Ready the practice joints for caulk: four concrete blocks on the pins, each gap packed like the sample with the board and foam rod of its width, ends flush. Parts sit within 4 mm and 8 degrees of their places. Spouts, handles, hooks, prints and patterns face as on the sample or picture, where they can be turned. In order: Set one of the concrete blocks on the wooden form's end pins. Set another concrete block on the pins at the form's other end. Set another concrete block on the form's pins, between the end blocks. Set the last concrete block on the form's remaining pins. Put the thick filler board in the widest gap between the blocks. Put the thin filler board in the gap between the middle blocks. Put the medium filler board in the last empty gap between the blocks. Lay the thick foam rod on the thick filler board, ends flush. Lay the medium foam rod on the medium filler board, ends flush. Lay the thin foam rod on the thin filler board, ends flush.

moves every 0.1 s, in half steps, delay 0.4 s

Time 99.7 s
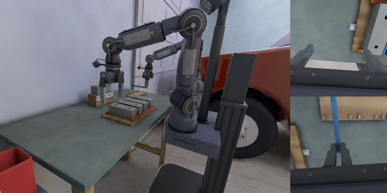C516 R508566534496600502538500592009e582475536 L468554403500600500545500589110e540472387

R494494394498504496500e462504479
R492494396
R492492396498502498500
R494492396496502498500
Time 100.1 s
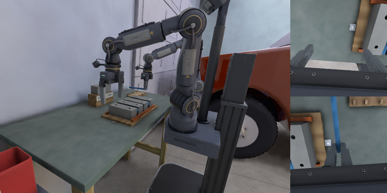C516 R507565511498600501540499592009e577474531 L468554403500600500545500589110e540472387

R494492396496502496500
R494492396498502496500
R494492396498502498500
R494494398498502498500
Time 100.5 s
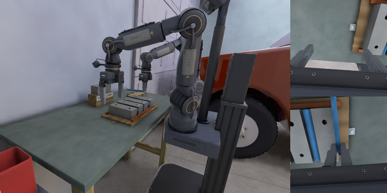C516 R505563488501600500542500591009e569475524 L468554403500600500545500589110e540472387

R495502408498504498500
R496510422
R498518454
R501522484498500500500
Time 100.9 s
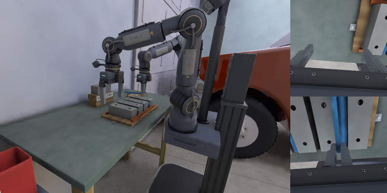C516 R503562466503600499544500590009e560477514 L468554402500600500545500589110e541472387

R502514500
R502504502
hold
hold
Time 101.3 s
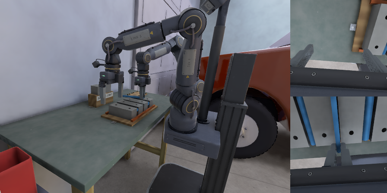C516 R502565452504600498545500589009e553480504 L468554402500600500545500589110e541472387

R502506502
R502512502
R502518502
R502520502
R502520500
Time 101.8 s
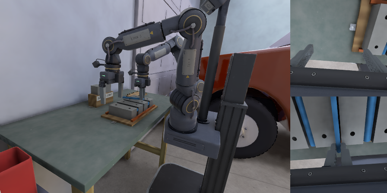C516 R502566452504600498545500589009e552480504 L468554403500600500545500589110e541472387

R504516500500500500508
R504510500
hold
hold
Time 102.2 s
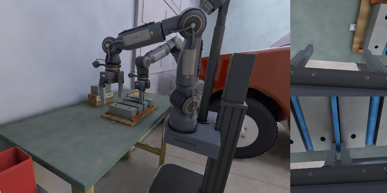C516 R502571452504600498545500589009e551481503 L468554403500600500545500589110e541472387

R502498502
hold
hold
hold
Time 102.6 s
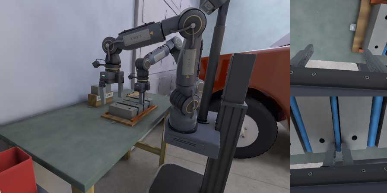C516 R502573452504600498545500589017e550481503 L468554403500600500545500589110e541472387

R502486500
R502470504500500500540
R507448515500500500540
R515436533500500500540
R525446562500500502540
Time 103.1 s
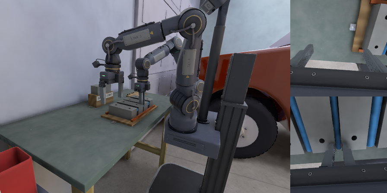C516 R502572452504600498545500589017e550481503 L468554403500600500545500589110e541472387

R533466590502500502540
R536476603502500502540
R538478603502500502540
R538476605502500502540
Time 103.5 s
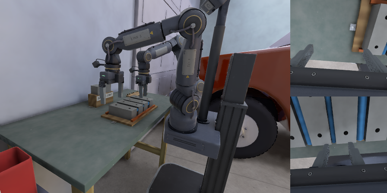C516 R503561457504600498545500589048e555478506 L468554402500600500545500589110e541472387

R538476603502500502535
R536478601502500502500
R536480603502500502500
R536486595
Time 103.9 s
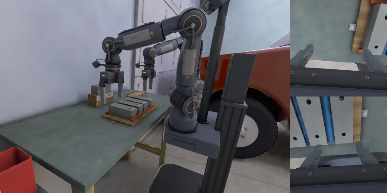C516 R511556479502600499545500589083e570473519 L468554403500600500545500589110e540472387

R531494582502500502500
R520510549
R510520521
R502516504
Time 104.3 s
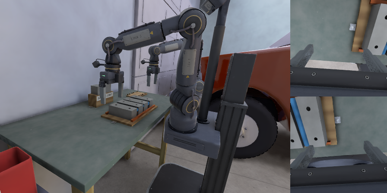C516 R518551501501600499545500589110e587471527 L468554403500600500545500589110e540472387

hold
hold
hold
hold
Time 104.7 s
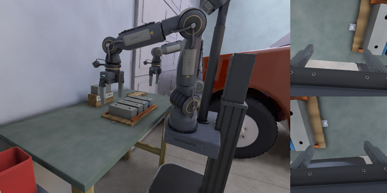C516 R522554510500600500545500589110e594471529 L468554403500600500545500589110e540472387

hold
hold
hold
hold
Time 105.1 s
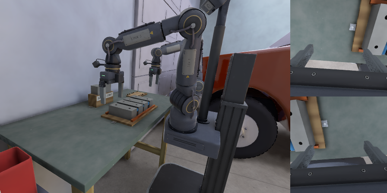C516 R522554510500600500545500589110e593471529 L468554403500600500545500589110e540472387

hold
hold
hold
hold
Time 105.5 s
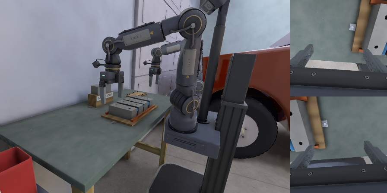C516 R522554510500600500545500589110e593471529 L468554403500600500545500589110e540472387

done
